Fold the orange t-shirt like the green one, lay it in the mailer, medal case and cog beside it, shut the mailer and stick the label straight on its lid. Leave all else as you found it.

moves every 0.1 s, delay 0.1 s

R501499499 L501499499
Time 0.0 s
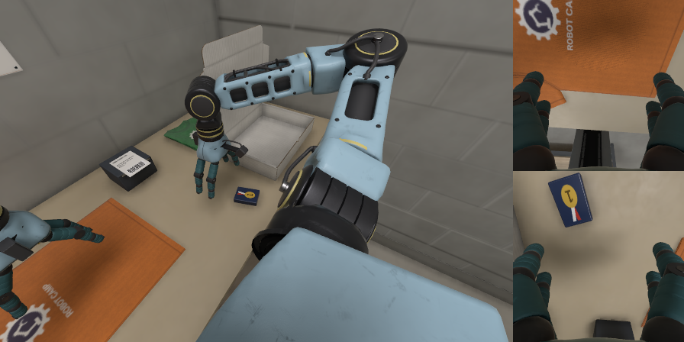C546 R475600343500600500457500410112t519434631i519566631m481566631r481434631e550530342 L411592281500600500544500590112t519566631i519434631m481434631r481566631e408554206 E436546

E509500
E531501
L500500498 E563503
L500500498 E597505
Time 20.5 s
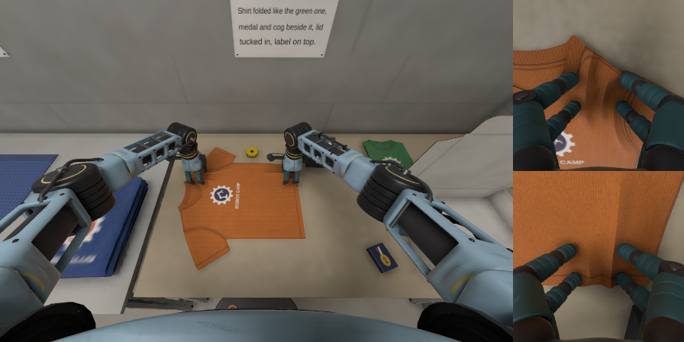C555 R532663360500600500501500600029t519475629i519520628m481520628r481479629e564583294 L444663360500600500500500600031t519525630i519478629m481478629r481522629e419579293 E500554

Rt500507500i500494500m500494500r500507500 Lt500494500i500507499m500507499r500493499
R501499498t500503501i500499501m500499501r500501501 Li500501501m500502501r500499501
Rt500497502i500506503m500507503r500494503 Lt500503501i500494502m500495502r500505502
Rt500491502i500513503m500513503r500488503 Lt500508502i500488503m500489503r500511503
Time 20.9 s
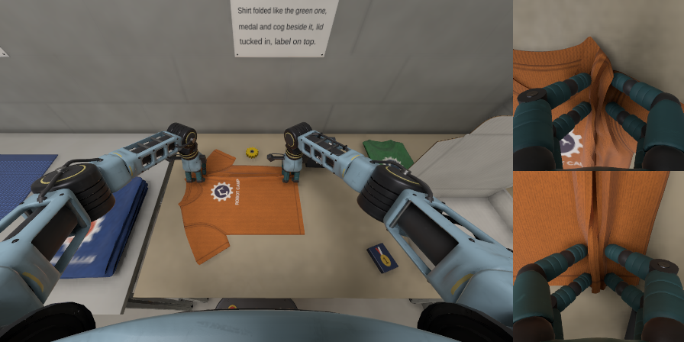C555 R532663360500600500501500600018t519481629i519515628m481515628r481484629e564583294 L444663360500600500500500600020t519520629i519484629m481484629r481517629e419579293 E500554

Rt500490502i500514503m500514503r500486503 Lt500509501i500487502m500487502r500512502
Rt500491502i500513502m500513502r500487502 Lt500508501i500488502m500488502r500511502
Rt500493501i500511501m500510501r500490501 Lt500505501i500490501m500490501r500509501
Rm500508501r500492501 Lt500502501i500492501m500492501
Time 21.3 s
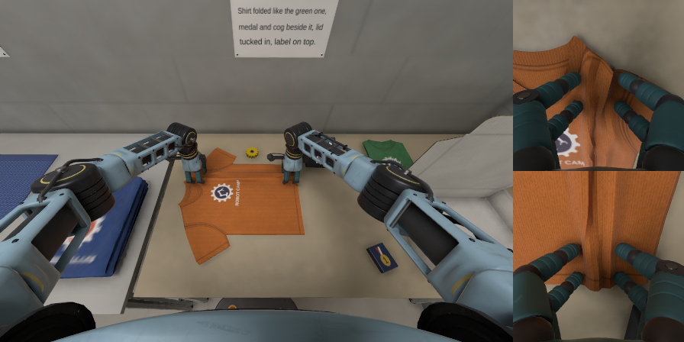C555 R532662360500600500501500600041t519471631i519528631m481528631r481472631e564583294 L444662360500600500500500600042t519530631i519472631m481472631r481529631e419579293 E500554

Ri500506500r500494500 Lt500499500r500505501
Rt500504499i500495499m500496499r500505499 Lt500496499i500504499m500505499r500495499
Rt500513497i500481496m500482496r500519496 Lt500488497i500519496m500519496r500481496
Rt500522494i500468490m500468490r500532490 Lt500481494i500531490m500531490r500469490
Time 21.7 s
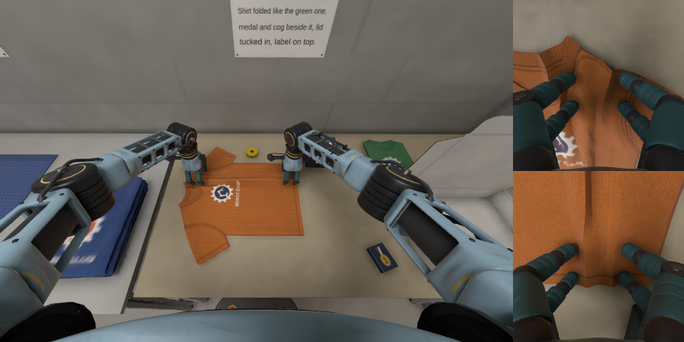C555 R532662360500600500501500600038t519473630i519527630m481527630r481473630e564583294 L444662360500600500500500600037t519526630i519473630m481473630r481527631e419579293 E500554

Rt500523491i500465485m500465485r500535485 Lt500480493i500532488m500532487r500468487
Rt500518494i500475489m500475489r500525489 Lt500485495i500522491m500522491r500478491
Rt500507499i500492498m500489496r500511496 Lt500495500i500506500m500509498r500491498
Rt500502502i500498502m500495500r500505500 Lt500499502i500501502m500504501r500496501
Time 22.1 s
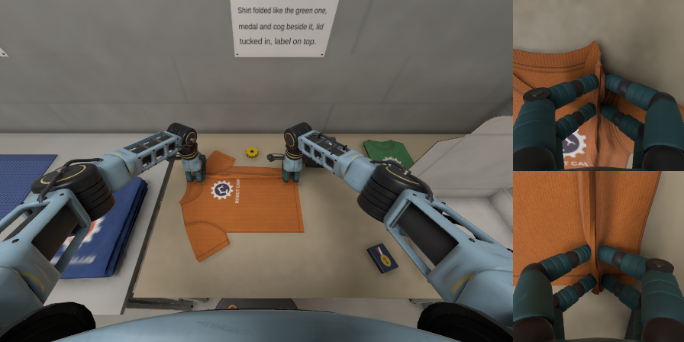C555 R532663359500600500501500600002t519488627i519507625m481510626r481491626e564583294 L444663360500600500500500600003t519512627i519493625m481491626r481510626e419579292 E500554

Rt500501502i500500502m500498501r500502501 Lt500500502i500499502m500501501r500499501
Rt500500501i500501502m500498501r500501501 Lt500501502i500498502m500500501r500499501
Rt500497501i500505502m500503502r500497502 Lt500503501i500494502m500496501r500503501
Rt500494502i500509503m500508503r500492503 Lt500506502i500490503m500492503r500508503
Rt500493502i500510503m500509503r500491503 Lt500506502i500490503m500491503r500509503
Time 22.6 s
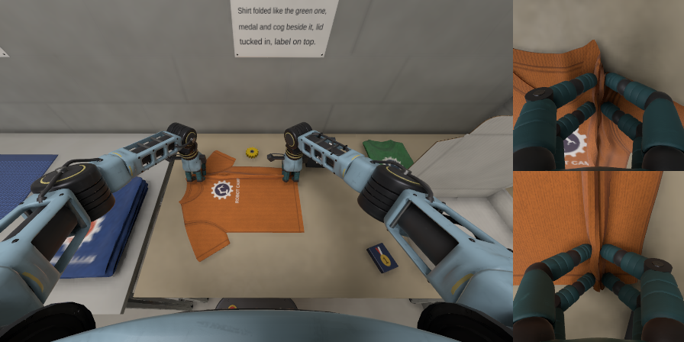C555 R532663360500600500501500600008t519486629i519511629m481512629r481488629e564583294 L444663360500600500500500600009t519515630i519489628m481488628r481512629e419579293 E500554

Rt500493502i500510503m500509502r500491502 Lt500506501i500492502m500491502r500509502
Ri500508502m500508502r500492502 Lt500504501i500494502m500493502r500507502
Rt500501500i500498500m500498500r500502500 Lt500498500i500502500m500502500r500498500
Rt500507498i500490497m500490497r500510497 Lt500492498i500510497m500511497r500489497
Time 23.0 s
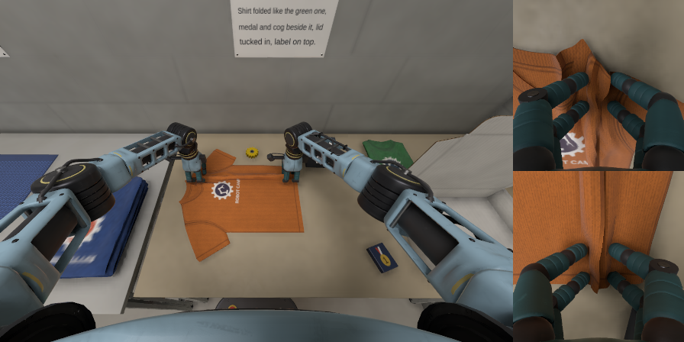C554 R532662360500600500501500600023t519480631i519520631m481519631r481480631e564583295 L444662360500600500500500600023t519521631i519481631m481480631r481520631e419579293 E500554

Rt500512496i500483494m500482494r500518494 Lt500486495i500519493m500520493r500480492
Rt500512495i500481492m500481492r500519492 Lt500486494i500520491m500521491r500478490
Rt500507498i500489496m500489496r500511496 Lt500492497i500511495m500512495r500487495
Rt500506498i500490496m500488495r500512495 Lt500493498i500511496m500513495r500487495
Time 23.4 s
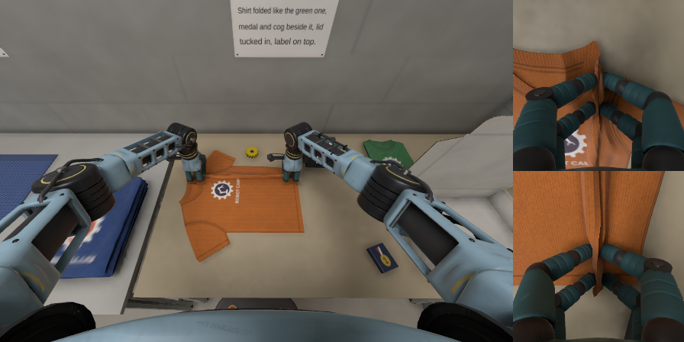C555 R532663360500600500501500600002t519489628i519507627m481509628r481491628e564583294 L444663360500600500500500600003t519511628i519492628m481491628r481509628e419579293 E500554

Lt500492498i500512495m500514494
Rt500509497i500486494m500484493r500516493 Lt500489496i500516493m500518492r500483492
Rt500516493i500477487m500474485r500525486 Lt500483491i500524485m500526484r500474484
Rt500517491i500475484m500472482r500527483 Lt500482491i500527484m500528483r500472483
Rt500519490i500473482m500470481r500529481 Lt500481490i500528482m500529481r500471481
Lm500530481
hold
Lr500471481
Rm500470480 Lm500530480
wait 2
R500496498 L500496499
R500492498 L500492499
R501489499 L500488499
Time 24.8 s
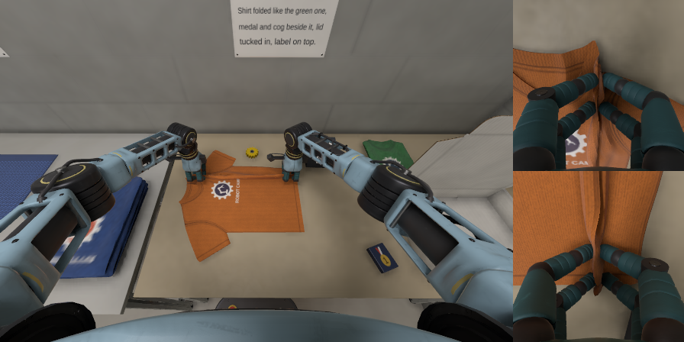C555 R532662359500600500501500600000t519490629i519507628m481509629r481492628e565583294 L444662360500600500500500600002t519511629i519493628m481491629r481508628e418579293 E500554

R501486499 L500486498
R501484498 L500484498
R501483498 L500483498
R501483498 L500482499
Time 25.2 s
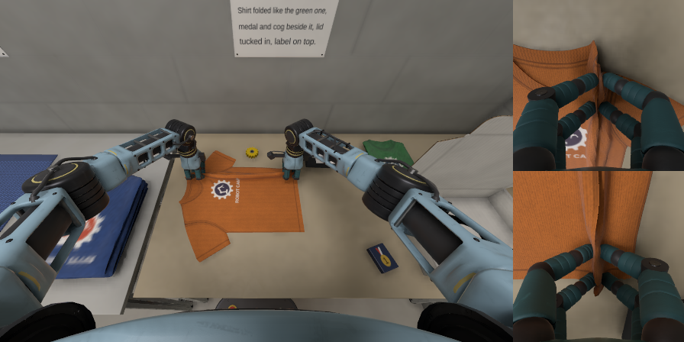C555 R533658359500600500501500600000t519490629i519507628m481509629r481492628e568582294 L444658360500600500500500600002t519511629i519493628m481491629r481508628e416577292 E500554

R501482499 L500482499
R501480499 L499480499
R500478499 L500478499
R500476499 L500476499
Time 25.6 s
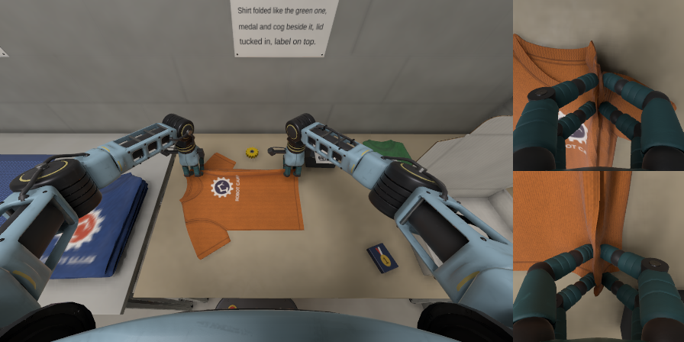C555 R533653359500600500501500600000t519490629i519507628m481509629r481492628e571580294 L443653360500600500500500600002t519511629i519493628m481491629r481508628e413574292 E500554

R501475499e506489505 L499475499
R501474500 L500473500
R501472500 L500472500
R501470500501500500500 L500470500501500500500
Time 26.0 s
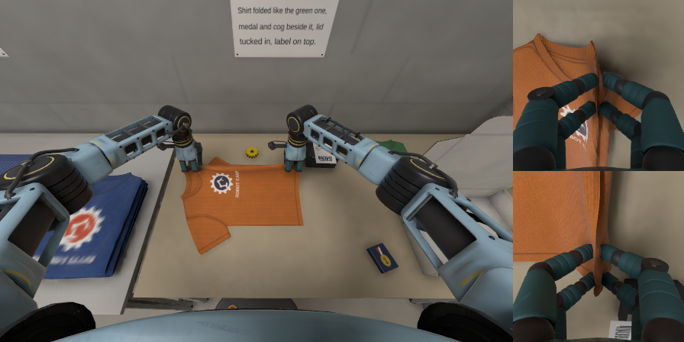C555 R533645360500600500501500600000t519490629i519507628m481509629r481492628e573577295 L443645360500600500500500600002t519511629i519493628m481491629r481508628e410571292 E500554

R501469500503500500500 L500469500502500500500
R501467501504500500500 L500467501504500500500
R501466502505500500500 L500466502505500500500
R501465503505500500500 L500464504505500500500
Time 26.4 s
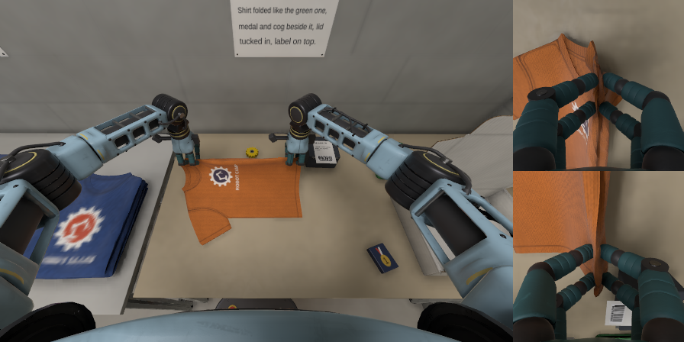C555 R533636360500600503501497600000t519490629i519507628m481509629r481492628e577574296 L443636361500600503500497600002t519511629i519493628m481491629r481508628e407568291 E500554

R501464505506500500500 L500464505505500500500t500480489
R501463506506500500500 L500463506506500500500
R501463507506500500500 L500463507506500500500
R501462508506500500500 L500462508506500500500
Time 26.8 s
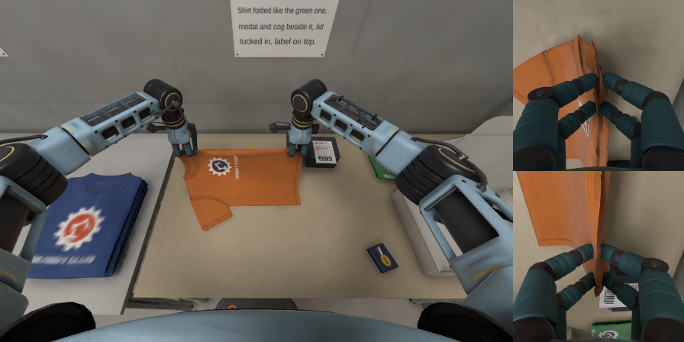C555 R533625362500600509500491600000t519490629i519507628m481509629r481492628e580571296 L443625363500600509500491600002t519511629i519493628m481491629r481508629e404564291 E500554

R500462508506500500500 L500462508506500500500
R500462509506500500500e501482505 L500462509506500500500
R500463509505500500500 L500463508506500500500
R500464508505500500500 L500464508506500500500
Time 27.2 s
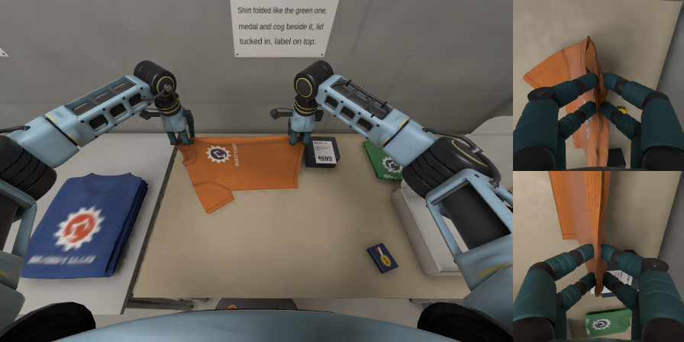C555 R533613365500599516501484599000t519490629i519507628m481509629r481492628e581566297 L443613366500599515500485599002t519511629i519493628m481491629r481508629e403560291 E500554

R501465508505500500500 L501464508506500500500
R500466507506500500500 L501465508506500500500
R501467507506500500500 L501467507506500500500
R501469506506500500500 L500468506506500500500
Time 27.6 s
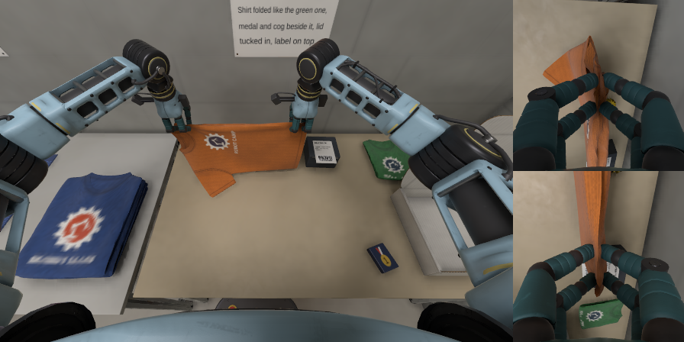C555 R533603368500598521500479598000t519490629i519507628m481509629r481492628e581561298 L443603369500598521500479598002t519511629i519493628m481491629r481508629e403556291 E500554

R501469506506500500500 L500470506506500500500
R500472506506500500500 L500471506505500500500
R500473506506500500500m500469480 L500473506505500500500
R500475505505500500500 L500475505505500500500
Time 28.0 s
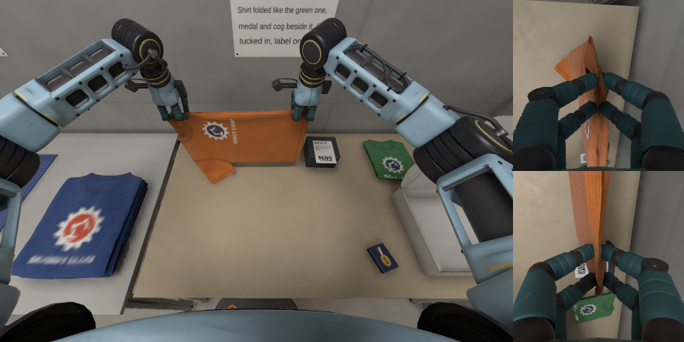C555 R533594371500596527500473596000t519490629i519507628m481510629r481492628e581558299 L443594371500596527500473596001t519511629i519493628m481491629r481509629e403553292 E500554

R501477505505500500500 L500477505505500500500
R501478504504500500500t500519490 L500479504504500500500
R501480504504500500500 L501480504504500500500
R500482503504500500500 L501481504504500500500
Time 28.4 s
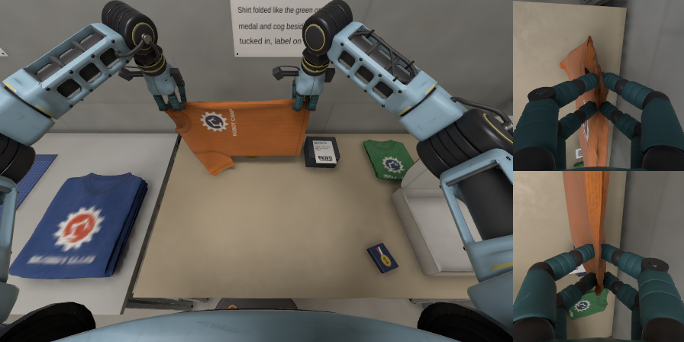C555 R533587373500595531500469595000t519491629i519507628m481509629r481492628e581555299 L443587373501595531500469595001t519511629i519493628m481492629r481509629e403550292 E500554

R500483503504500500500i500472482 L501483503504500500500
R500484503 L500484503
R501485503503500500500 L500485503503500500500
R501486503503500500500i500472481m500469479 L500485503503500500500
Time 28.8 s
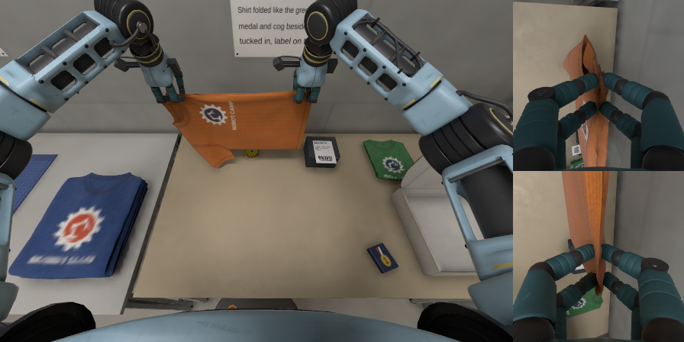C555 R533582374500594535500465594000t519491629i519507628m481509629r481492628e580553300 L443582375501594535500465594001t519511629i519493628m481492629r481509629e403549292 E500554

R501487503503500500500 L500487502503500500500
L501490501
R501494500
hold
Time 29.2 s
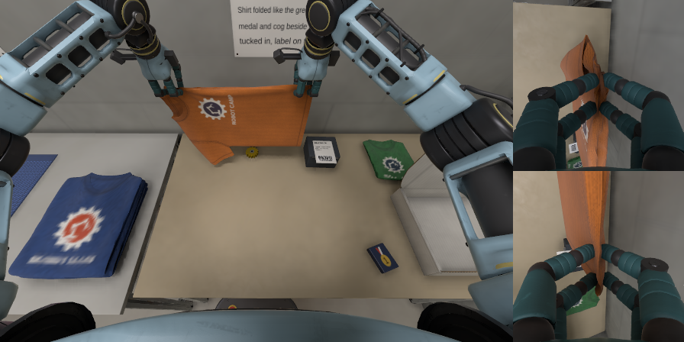C555 R533578376500593537500463593000t519491629i519507628m481509629r481493628e580552300 L443578376501593537500463593001t519511629i519493628m481492629r481509629e404548292 E500554

L500499499
hold
hold
hold
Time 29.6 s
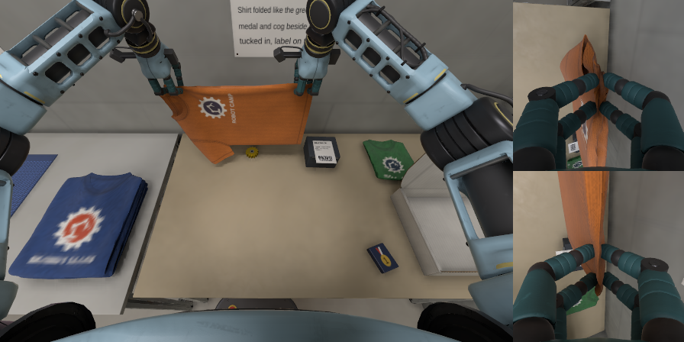C555 R533578376500593537500463593000t519491629i519507628m481509629r481493628e580552300 L443578376501593537500463593001t519511629i519493628m481492629r481509629e404548292 E500554

hold
hold
hold
hold
hold
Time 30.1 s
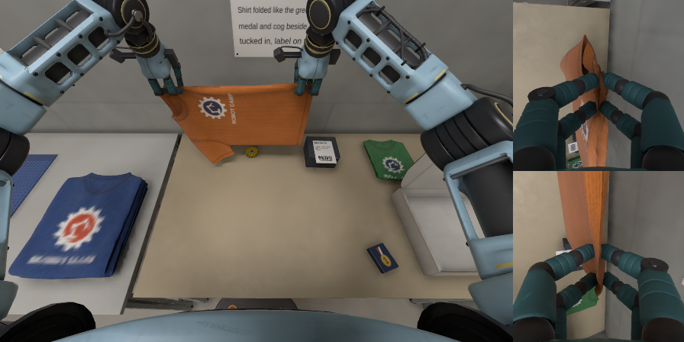C555 R533578376500593537500463593000t519491629i519507628m481509629r481493628e580552300 L443578376501593537500463593001t519511629i519493628m481492629r481509629e404548292 E500554

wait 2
R500500505502500500500 L500499505502500500500
R500500512503500500500 L500499512503500500500
R500500517504500500500 L501500517504500500500
R501500519504500500500 L501500518504500500500
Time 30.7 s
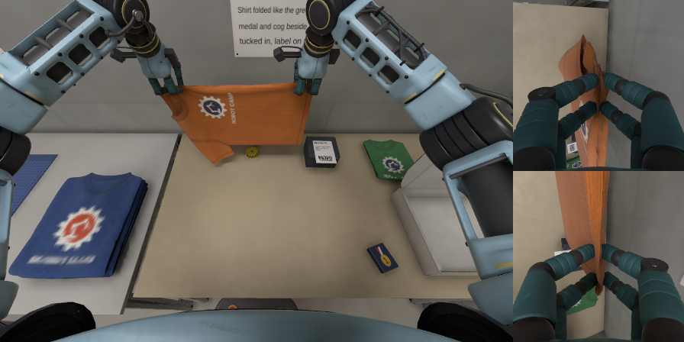C555 R533578378500592539500461592000t519491629i519507628m481510629r481493628e578552300 L443578378501592539500461592001t519511629i519493628m481492629r481509629e405548294 E500554

R501500517505500500500 L501500517505500500500r500470480
R501500515505500500500 L500500515505500500500
R501501512506500500500 L500501512506500500500
R500502509505500500500 L500502509506500500500
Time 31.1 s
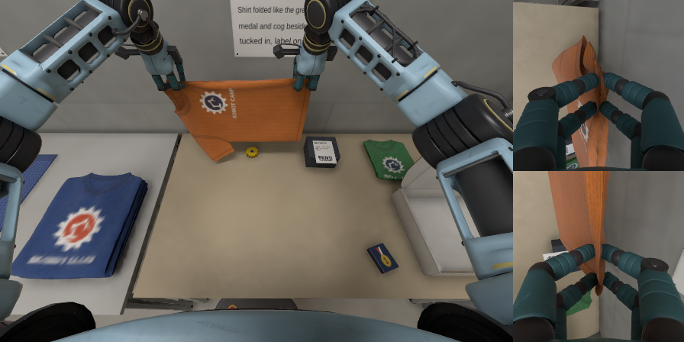C555 R533578384500591542500458591000t519491629i519507628m481510629r481493628e576551301 L443578384501590543500457590001t519511629i519493628m481492629r481509629e408548295 E500554

R501504505505500500500e500501501 L500503505
R500506501e502501500 L500506501
R501510497 L501510498
R501513494 L501514495
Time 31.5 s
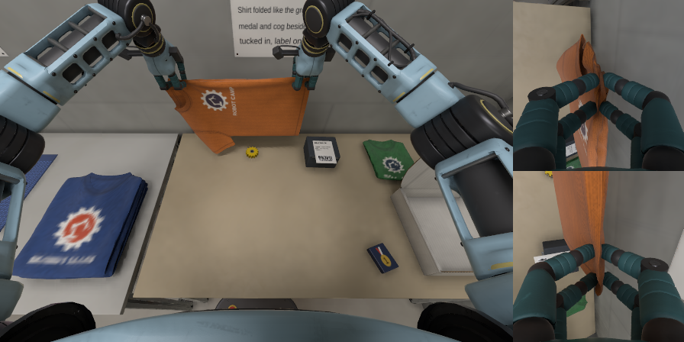C555 R533580386500589546500454589000t519491629i519507628m481510630r481493628e577552300 L443580386501589546500454589001t519511629i519493628m481492629r481509629e407549294 E500554

R501516492 L501516492
R501517489 L500516489
R500515486499500500500 L500514486
R501512483 L500512483
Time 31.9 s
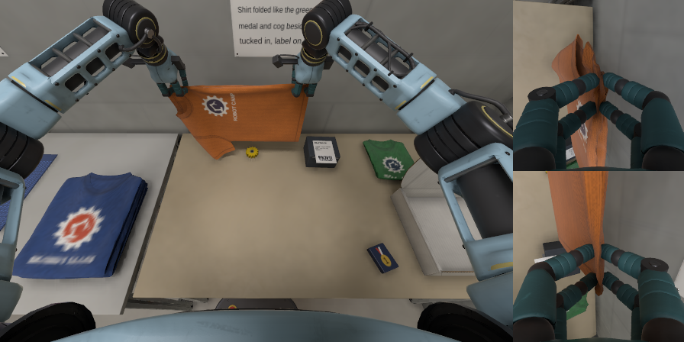C555 R533584384500588547500453588000t519491629i519507628m481510630r481493628e580555299 L443584384501588547500453588001t519511629i519493628m481492629r481509629e404551293 E500554

R501510478498500500500 L500510478499500500500
R501508473 L500509473498500500500
R501509469498500500500 L501508469
R500509467498500500500 L501508467498500500500e483502486
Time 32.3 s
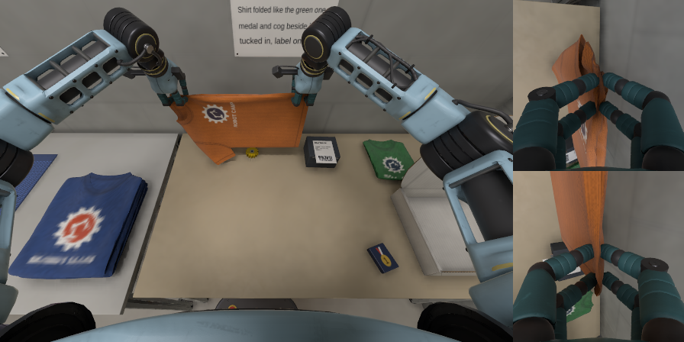C555 R533588378500589546500454589000t519491629i519507628m481510630r481493628e585558297 L443588378501589546500454589001t519511629i519493628m481492629r481509629e399553289 E500554

R500511466 L500511466497500500500e484500487
R501514467498500500500 L500515467e485501487
R501519468497500500500 L500519468497500500500e486505487
R501523469 L500523469
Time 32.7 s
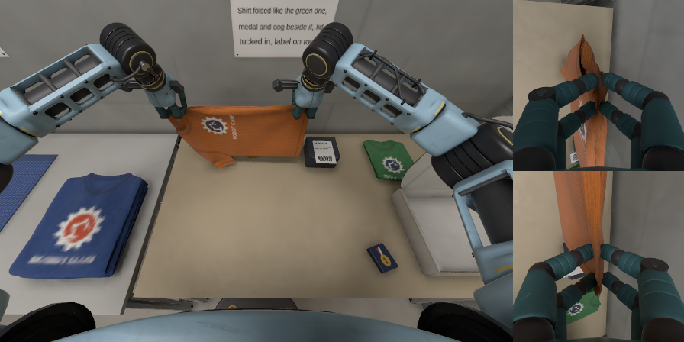C555 R533591368500589545500455589000t519491629i519507628m481510630r481493628e590561295 L443591368500590544500456590001t519511629i519493628m481492629r481509629e394554285 E500554

R501527469497500500500e513511490 L500527469498500500500
R500530469 L501530468498500500500
R500532468498500500500 L501532467497500500500
R500533467498500500500 L500533467
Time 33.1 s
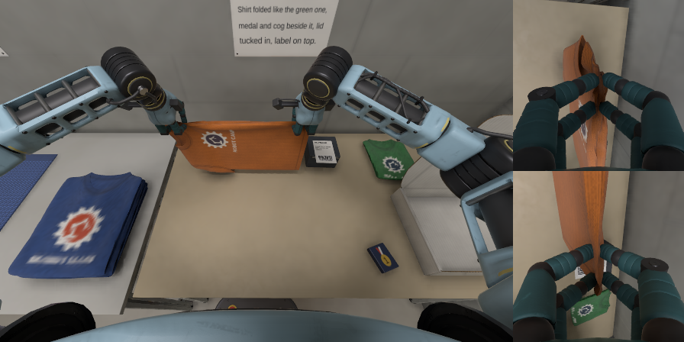C555 R533600359500590543500457590000t519491629i519507628m481510630r481493628e594565291 L443600359500590543500457590001t519511629i519493628m481492629r481509629e389556280 E500554

R500533466498500500500 L500532466
R501532465498500500500 L500531466498500500500
R501531464 L500531465
R501530464 L501530464
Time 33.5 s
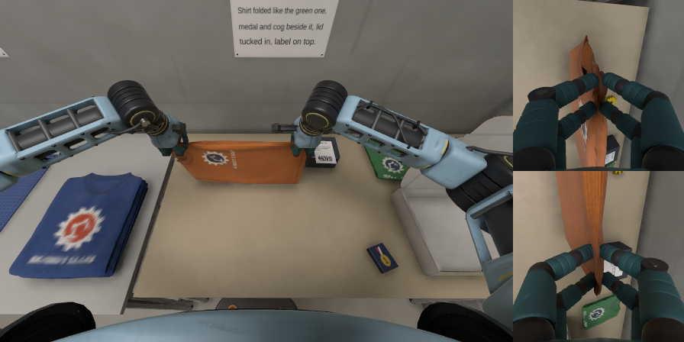C555 R533610349500591541500459591000t519491629i519507628m481510630r481493628e598570287 L443610349500591541500459591001t519511629i519493628m481492629r481509629e386559274 E500554

R500530464498500500500 L501530464
R500530464 L501530464499500500500
R501530465 L500530465
R501529466e509509488 L500529465
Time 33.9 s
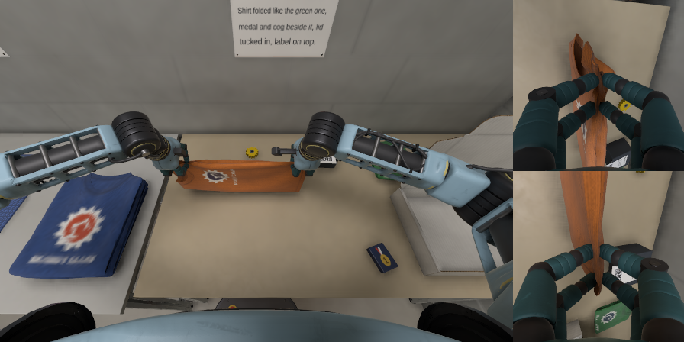C555 R533620338500592540500460592000t519491629i519507628m481510630r481493628e602574283 L443620339500591540500460591001t519511629i519493628m481492629r481509629e382561269 E500554

R500529466 L500528466498500500500
R500528467499500501500 L500528467
R500527468 L501527468
R501527469498500500500 L501527469
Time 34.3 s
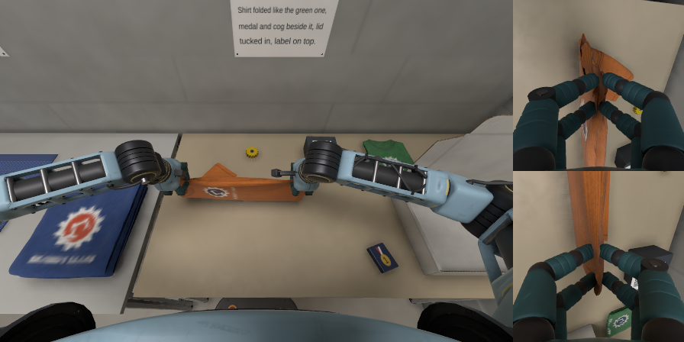C555 R532628328500592539500461592000t519491629i519507628m481510630r481493628e604577279 L443628329500592539500461592001t519511629i519493628m481492629r481509629e380563265 E500554

R500526470 L501526470499500500500
R500525470498500500500 L500525471
R500524472 L500523472498500500500
R501522473 L500522472
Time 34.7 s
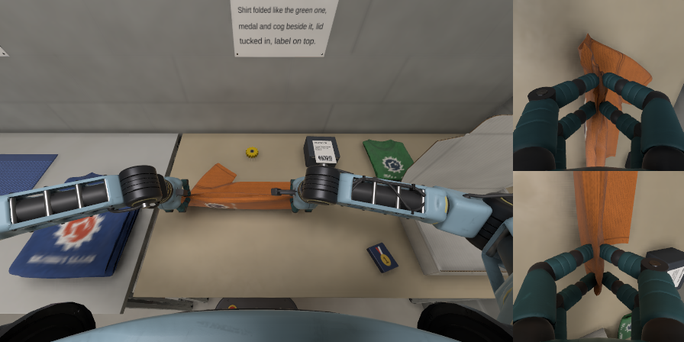C555 R532637319500593538500462593000t519491629i519507628m481510629r481493628e605580275 L443637320500592538500462592001t519511629i519493628m481492629r481509629e379565261 E500554

R501521474499500500500 L501521474
R501519475 L501519475
R500518477499500500500 L500518477499500500500
R500517477 L500517477
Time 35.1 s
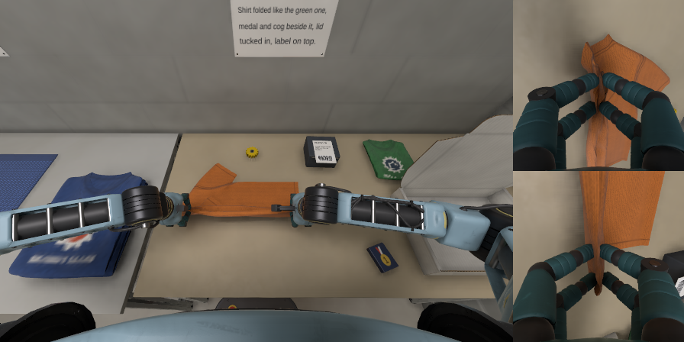C554 R532643312500593537500463593000t519491629i519507628m481510629r481493628e606583272 L443643312500593537500463593001t519511629i519493628m481492629r481509629e379567259 E500554

R500516479499500500500 L500516479499500500500
R500515479 L500516479
R500515480e500504495 L500514481
R500514481 L500514481499500500500
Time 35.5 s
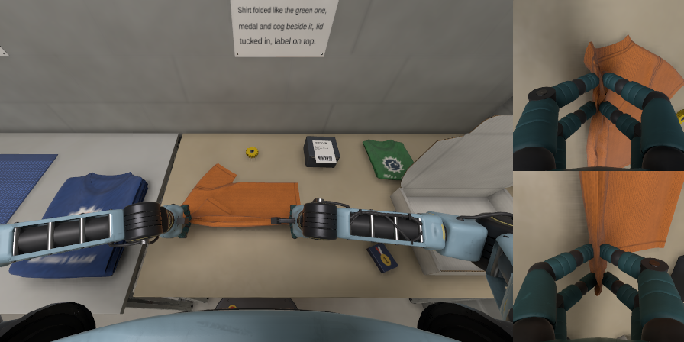C554 R532648306500593536500464593000t519491629i519507628m481510629r481493628e606585270 L443648306500593536500464593001t519511629i519493628m481492629r481509629e378568257 E500554

R501513483 L500513482
R501512483 L500513483
R501512484 L501512484
R500512484 L501511484
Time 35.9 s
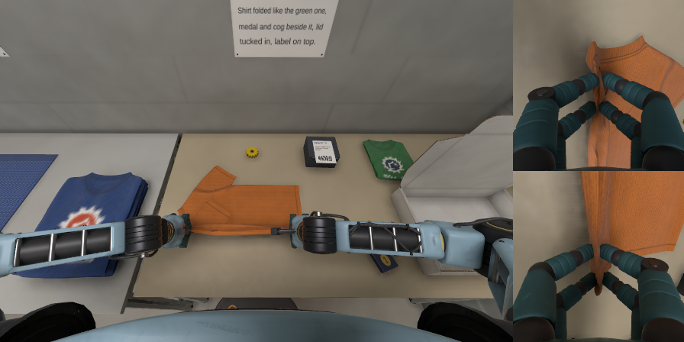C554 R532653300500593536500464593000t519491629i519507628m481510629r481493628e606587268 L443653301500593536500464593001t519511629i519493628m481492629r481509629e378569255 E500554

R500512485 L501511485
R500511485 L502510486500500499500e501500502
R500510486 L506510487500501498500e504492518
R500509487 L502509488499500499500e506481531
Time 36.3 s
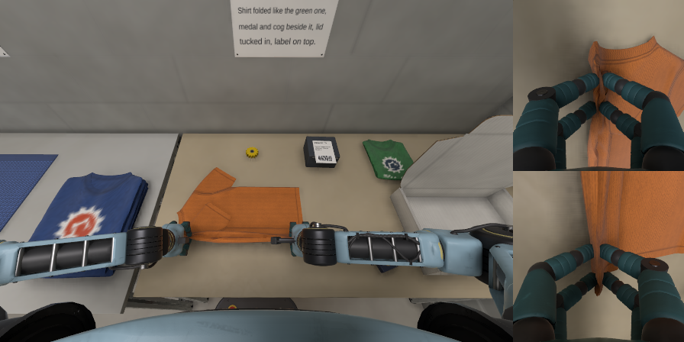C554 R532656296500593536500464593000t519491629i519507628m481510629r481493628e606588267 L443656296500593536500464593001t519511629i519493628m481492629r481509629e379570256 E500554

R501507490 L498506492499500501500e506480531
hold
hold
R500500498
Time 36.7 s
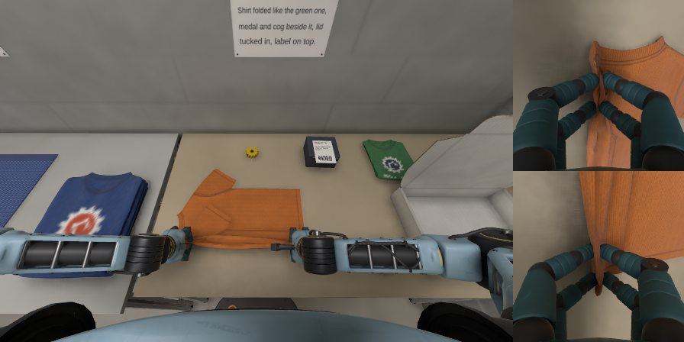C555 R532658293500593536500464593000t519491629i519507628m481510629r481493628e606589265 L443658294501594535500465594001t519511629i519493628m481492629r481509629e380565263 E500554

hold
hold
hold
hold
R500500500
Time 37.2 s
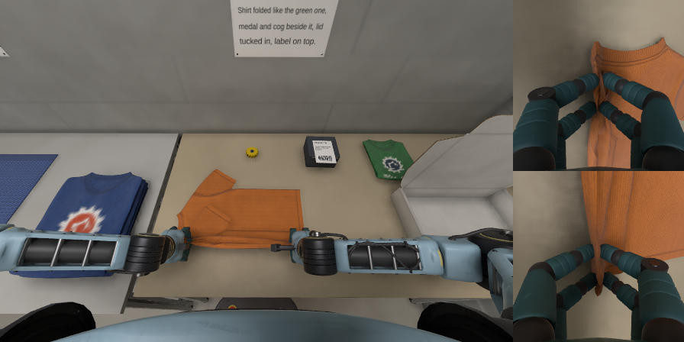C554 R532658293500593536500464593000t519491629i519507628m481510629r481493628e606589266 L443658294500594535500465594001t519511629i519493628m481492629r481509629e380564264 E500554

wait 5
R501501498499500500500 L500501497499500500500
R501501496498500500500 L500502494
R501502493496500500500 L500503491497500500500
R500502491495500500500 L500503490496500500500e498503495
R500502491495500500500 L500502490496500500500e498503494
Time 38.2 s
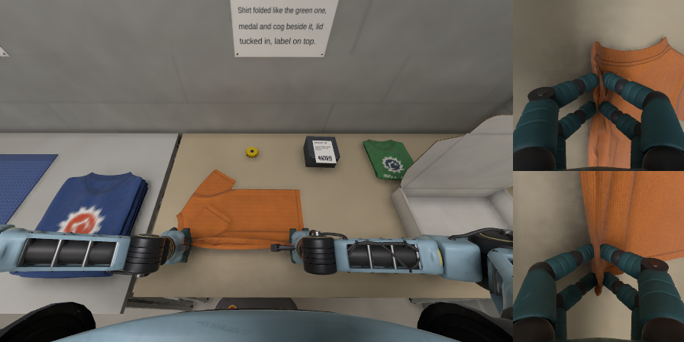C554 R532659292500594534500466594000t519491629i519507628m481510629r481493628e606589265 L443659293500594533500467594001t519511629i519493628m481492629r481509629e380565263 E500554

R500502492496500500500 L500502492496500500500e498504493
R500502494497500500500 Le499502496
L500501497
L500500498
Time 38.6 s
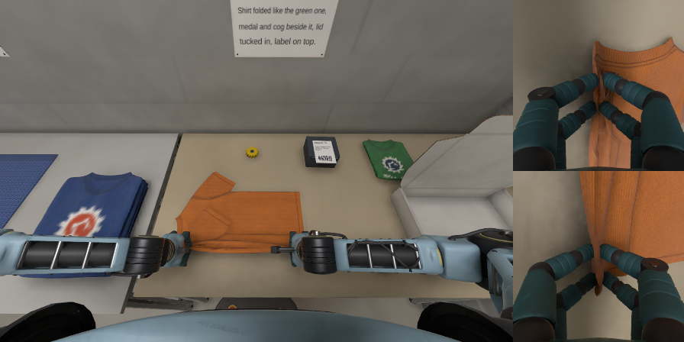C554 R532660290500595530500470595000t519490629i519507628m481510629r481493628e606589265 L443660290500596529500471596001t519511629i519493628m481492629r481509629e380566262 E500554

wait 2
Rt500517491i500475484m500471482r500526484 Lt500482491i500524485m500527483r500473483
R501499499t500509497i500487494m500484492r500514494 Lt500491496i500513494m500515493r500485493
Rt500492501i500509501m500506500r500492501 L500499499t500507501i500491502m500493501r500507501
R501498499t500487503i500516503m500513502r500485503 Lt500512502i500485503m500486502r500514502
Rt500485502i500518502m500515501r500483502 L500498499t500513502i500482503m500484502r500516502
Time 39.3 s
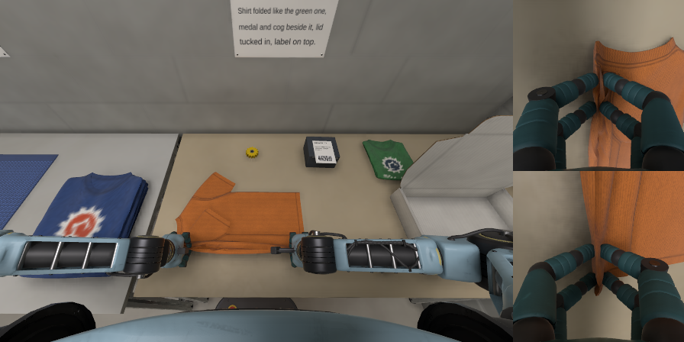C554 R532660290500596529500471596005t519488629i519509629m481511629r481490629e606589265 L443660290500596529500471596006t519513629i519491629m481490629r481510629e380566261 E500554

Rt500491502i500512502m500511502 Li500487502
Rt500497500i500505500m500505500r500495500 L501499499t500503501i500495501m500495501r500505501
Rm500501500r500499500 Lm500499500r500501500
Rt500494500i500507500m500507500r500494500 Lt500506500i500494500m500493500r500506500
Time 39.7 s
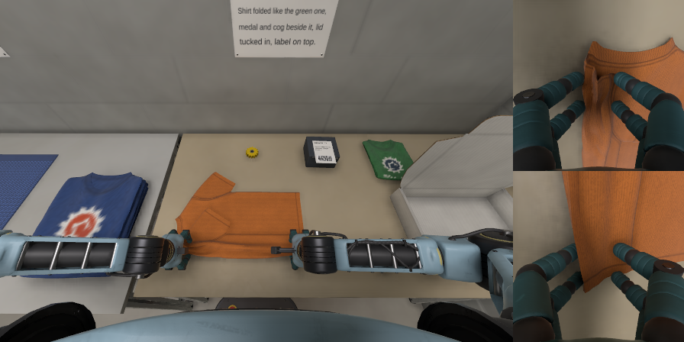C554 R532660290500596529500471596031t519477631i519523631m481523631r481476631e606589265 L443660290500596529500471596031t519524631i519476631m481476631r481524631e380566261 E500554

R500499498 L500499499
Lm500494500
Lr500503500
hold
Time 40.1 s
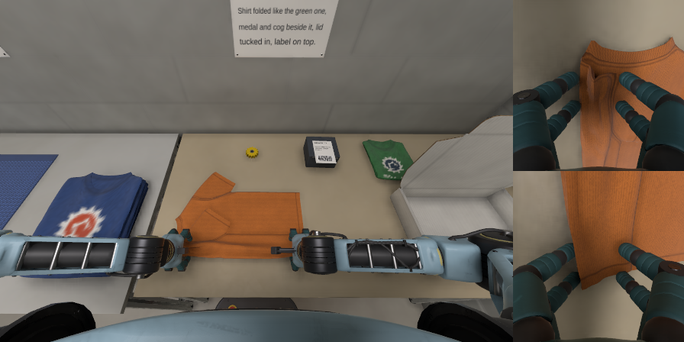C554 R532660290500596529500471596043t519470631i519530631m481530631r481471631e606589265 L443660290500596529501471596043t519530631i519471631m481470631r481530631e380566261 E500554

Li500499500
R500497499 L501496498
R500491498498500500500 L501488497498500500500
R500485498497500500500 L500481497497500500500
R501481498496500500500 L500476498495500500500
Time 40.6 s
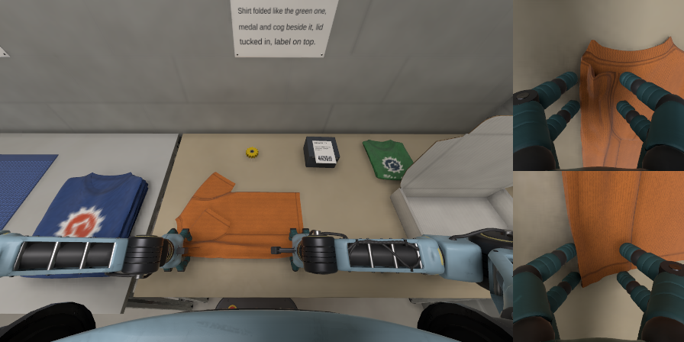C554 R532658289500596528500472596043t519470631i519530631m481530631r481471631e606589266 L443657290500596528500472596044t519530631i519470631m481470631r481530631e379565260 E500554

R501479498496500500500 L500475498495500500500
R501478499496500500500 L501476498494500500500
R500479499495500500500 L501478501494500500500
R500481501495500500500 L502481506495500500500
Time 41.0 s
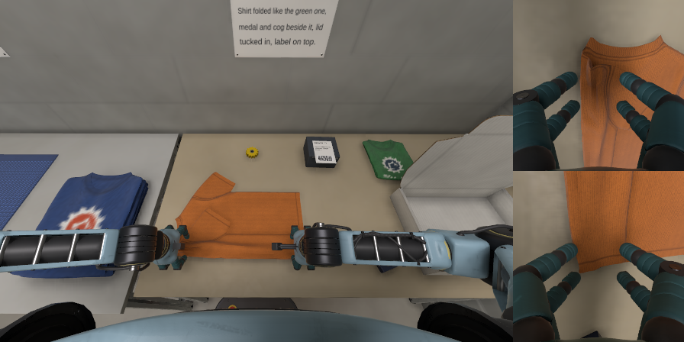C554 R532651289500597523500477597043t519470631i519530631m481530631r481471631e607587267 L443650289500598522500478598044t519530631i519470631m481470631r481530631e377561258 E500554

R500483505495500500500i500499500 L504484514495500500500t500499500i500501500m500501500r500499500
R500485512495500500500e499492511 L506485524496500500500
R500487521495500500500t500501500m500499500e497491514 L509486536496500500500
R500488532495500500500e495490517 L511486548495500500500e515494535
